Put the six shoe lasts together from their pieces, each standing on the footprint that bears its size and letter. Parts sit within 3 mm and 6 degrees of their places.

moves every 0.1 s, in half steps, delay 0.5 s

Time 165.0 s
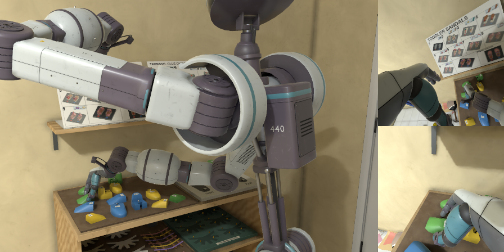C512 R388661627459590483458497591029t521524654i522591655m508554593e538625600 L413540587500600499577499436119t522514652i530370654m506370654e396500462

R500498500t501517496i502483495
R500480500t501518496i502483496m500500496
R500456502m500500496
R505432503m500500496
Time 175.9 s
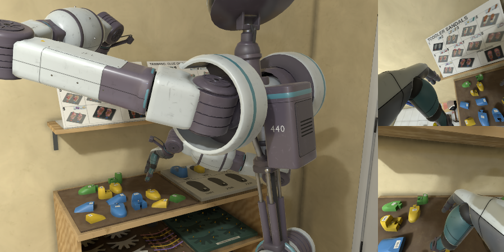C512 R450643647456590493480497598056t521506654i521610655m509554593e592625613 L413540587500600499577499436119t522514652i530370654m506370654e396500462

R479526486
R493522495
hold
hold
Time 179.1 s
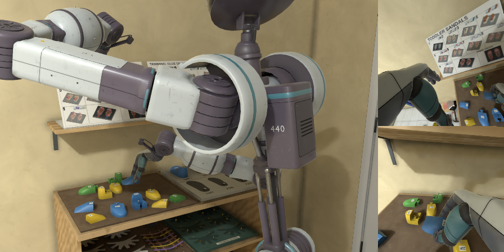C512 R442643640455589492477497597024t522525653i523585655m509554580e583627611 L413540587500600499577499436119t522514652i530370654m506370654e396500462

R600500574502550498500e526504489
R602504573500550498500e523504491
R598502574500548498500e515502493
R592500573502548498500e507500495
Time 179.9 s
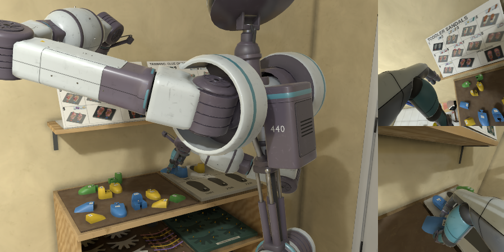C512 R484643671459589522544498590024t522526653i523585655m509555579e600629606 L413540587500600499577499436119t522514652i530370654m506370654e396500462

R455510582500540498500t503518496i502482495m500501500
R458512565502530498500
R473518540502518500500
R487522519502510500500
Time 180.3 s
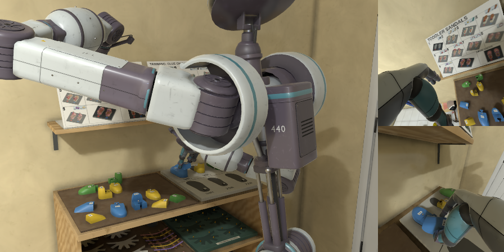C512 R497643687468589534570498572024t522526653i523586655m509555579e598629606 L414540587500600499577499436119t522514652i530370654m506370654e396500462

R497518507
R498510502
hold
R500506498
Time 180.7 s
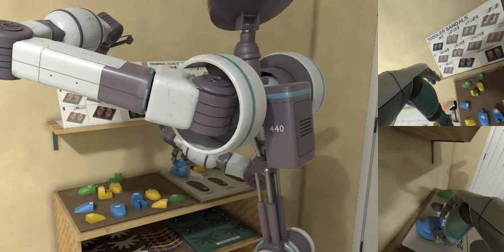C512 R490645702477589539584498554024t523526653i523585655m509556579e576627611 L413540588500600499577499436119t522514652i530370654m506370654e396499462

R500504500
hold
hold
hold
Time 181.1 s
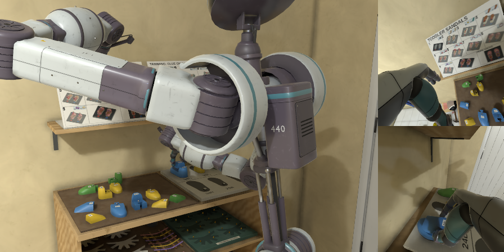C512 R488648705479589541587497550024t523525653i522585655m509556579e572627610 L414539587500600499577499436119t522514652i530370654m506370654e396499462

hold
hold
R503500495
R507502493
R508502490
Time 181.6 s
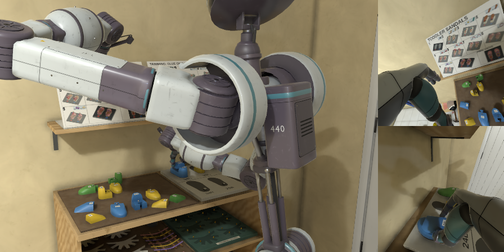C512 R488649705479589541587497550024t523525653i522585655m509556579e572627610 L413539587500600499577499436119t522514652i530370654m506370654e396499462

R507502493500502498500
R503504495
R500506500
R500506500
R500504500
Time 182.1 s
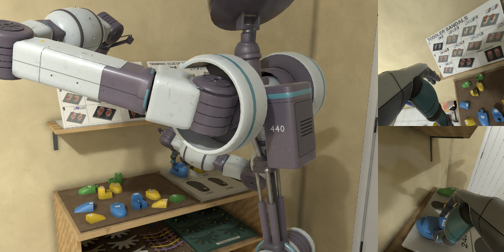C512 R489649704479589541587497550024t523525653i522585655m509556579e573628610 L413540587500600499577499436119t522514652i530370654m506370654e396500462

R500506500
R500508500
R500508500e507498503
R500506498
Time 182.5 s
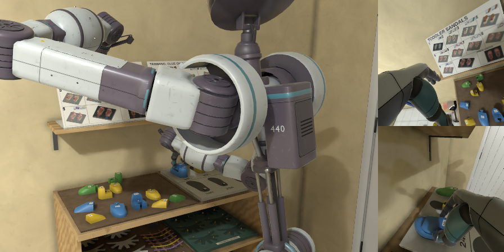C512 R490650703480589541587496549024t523525653i522585655m509556579e573628609 L413540587500600499577499436119t522514652i530370654m506370654e396500462

hold
R500502500
hold
hold
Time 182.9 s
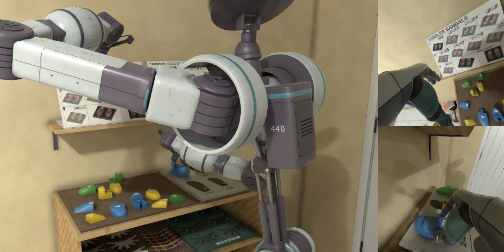C512 R490652703480589541587497549024t523525653i522585655m509556579e573628609 L413539587500600499577499436119t522514652i530370654m506370654e396500462

R500500500t500510498i501490498
Rt500501500i500499500
Rt500499500i500501500
hold
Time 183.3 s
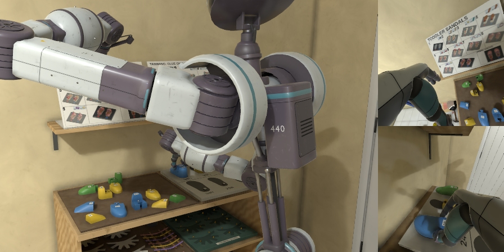C512 R490652703480589541587496549024t523525653i522585655m509556579e573628609 L413540587500600499577499436119t522514652i530370654m506370654e396500462

Ri500501500
R500494500t500499500
R500478498t500496500i499504500
R495462495t499493500i499510500m500499506
R480462473498498500500t499491500i499512500m500500507
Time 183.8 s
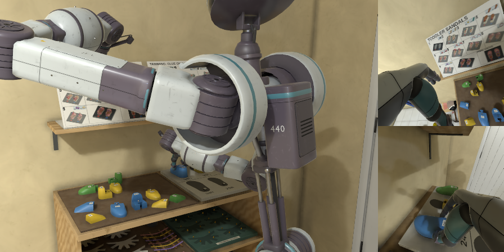C512 R490652703480589541587496549026t523524653i522586655m509556579e573628609 L413539587500600499577499436119t522514652i530370654m506370654e396500462

R461470449498496500500t499490500i500512500m500500507
R439484420498494498500t499490500i500510500m500500507e466510482
R424492403496494499500t499489500i500510500m500499506e455512476
R417496392496494499500i500508500m500499505e445514468
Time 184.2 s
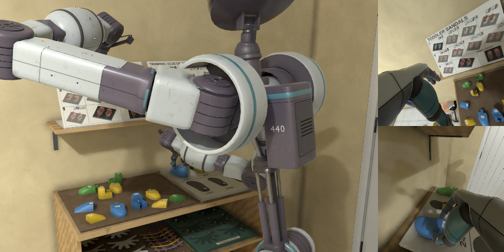C512 R490650703480589541587497549031t523521653i522590655m509556579e573628609 L413540587500600499577499436119t522514652i530370654m506370654e396500462

R415498390496494499500t500497500e440514463
R415500390496494499500e430518447
R415502390496494499500e416528415
R415502389495492497500e407532390
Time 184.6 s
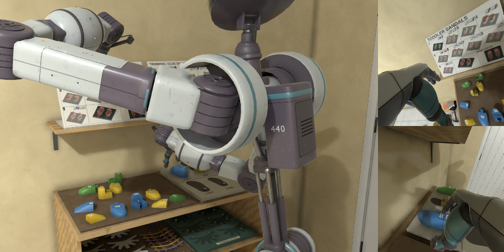C512 R481644690479589539585497552050t522509653i521605655m509555589e569629608 L413540587500600499577499436119t522514652i530370654m506370654e396500462

R415502389495492497500e410524387
R415500390498494498500e416512396
R418500394498494498500e424504405
R422502407498494498500e434496423
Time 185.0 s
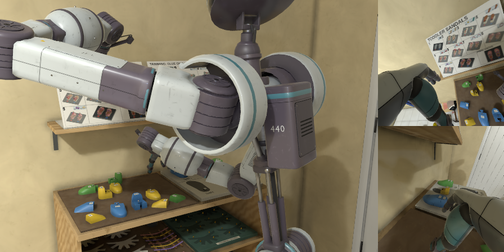C512 R463644668478591536583498556058t521504653i521611655m509554592e557632600 L413539587500600499577499436119t522514652i530370654m506370654e396499462

R427502429498494498500
R427498472498494498500e451474502
R428502516496492499500e458462553
R430502569496492499500e462446597
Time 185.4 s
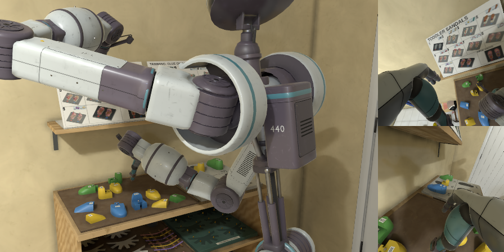C512 R446644645477592532580499560058t521504653i521611655m509554592e539637578 L413539587500600499577499436119t522514652i530370654m506370654e396499462

R430502600494494501500e460434604
R438502610494494501500e457434582
R448504596496494501500e458442553
R466512564
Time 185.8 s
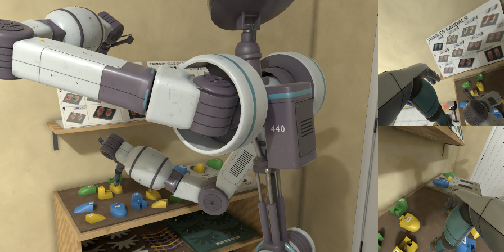C512 R430644633478593530577498563058t521504653i521611655m509554592e526634568 L413539587500600499577499436119t522514652i530370654m506370654e396499462

R481514536
R495514515498498502500
hold
hold
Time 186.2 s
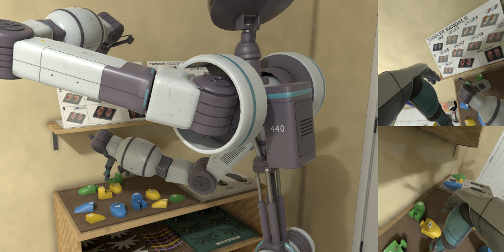C512 R417645652478594526574499567058t521504653i521611655m509554593e517622586 L413539588500600499577499436119t522514652i530370654m506370654e396499462

hold
hold
hold
R500516500502500500500t500503500i500499500
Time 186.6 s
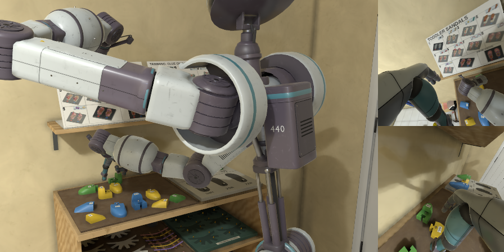C512 R413647658477594525573500568058t521504653i521611655m509554593e512616589 L413540587500600499577499436119t522514652i530370654m506370654e396500462

R502532500t500507500i500496500
R502550498t500510500i500493500
R500554500t500511500i500491500
R502550500t500510500i500491500
R502536500t500509500i500491500
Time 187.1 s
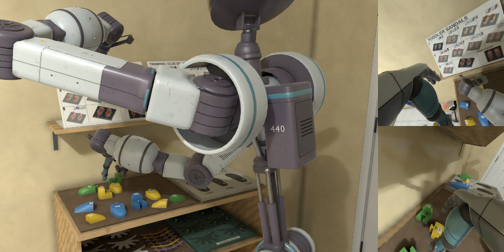C512 R413647658477594525573500568058t521504653i521611655m509554593e513616590 L413539587500600499577499436119t522514652i530370654m506370654e396499462

R500516500t500509500i500490500
R500504500t500509500i501490500
Rt500509500
R502502500500500498500t500503500i501493500
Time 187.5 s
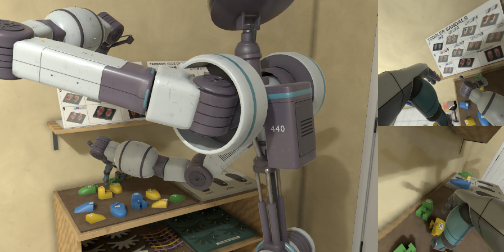C512 R413656658477594525573500568045t522514654i521604655m509554593e513618588 L413539587500600499577499436119t522514652i530370654m506370654e396499462

Rt500505498i501489498m500500499
Rt501515496i502480495m500500496
Rt502524494i504475493
Rm500500496
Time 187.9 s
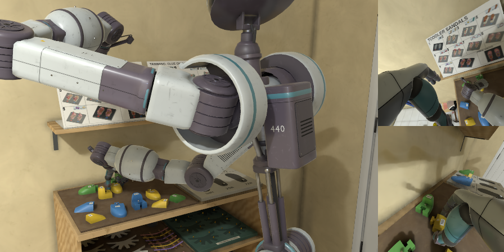C512 R413661658477594525573500568027t522525654i522592655m509554592e513619587 L413539587500600499577499436119t522514652i530370654m506370654e396499462

R498488500t502526494i504476494m500500496
R498468500m500500496
R502444502500496500500m500500496e509498516
R513430504500490500500e523504524
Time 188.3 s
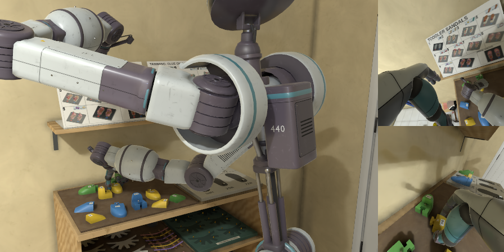C512 R413661658478594525573499568025t522526653i522588655m509554591e513619587 L413540587500600499577499436119t522514652i530370654m506370654e396500462

R531438510500478500500m500500496e553520530
R550456517500460502500e591536537
R570480525500444500500e630546548
R581492529500434500500t504525494m500501498e653544553
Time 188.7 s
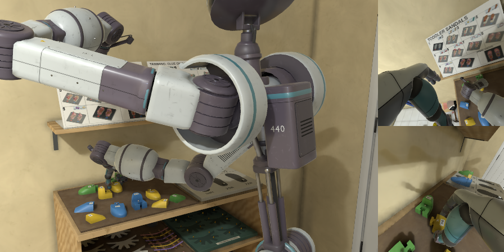C512 R413658658478594525573499568024t521526653i523588655m509554586e513618587 L413540587500600499577499436119t522514652i530370654m506370654e396500462

R585498530500430502500e664532557
R585500528498428502500e669518558
R585500528498428502500e667498559
R585500528498428502500
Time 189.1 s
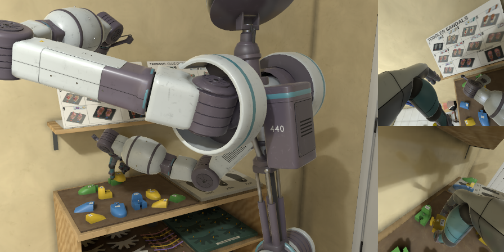C512 R418646660474594522562499579024t521526653i523588655m509554581e523622593 L413540587500600499577499436119t522514652i530370654m506370654e396500462

R584498530498428502500
R583500528496426503500
R579506529496430503500
R571512527496438503500
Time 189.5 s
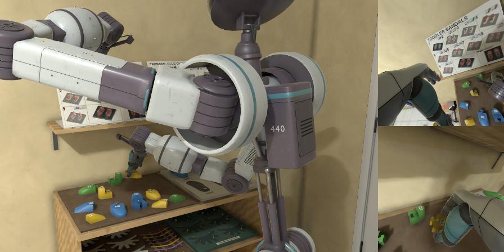C512 R435645665467594507518499598024t522526653i523588655m509555579e555628605 L413539587500600499577499436119t522514652i530370654m506370654e396500462

R555532522496452503500
R534554516499470504500e547476513
R516566507498486502500
R507556503
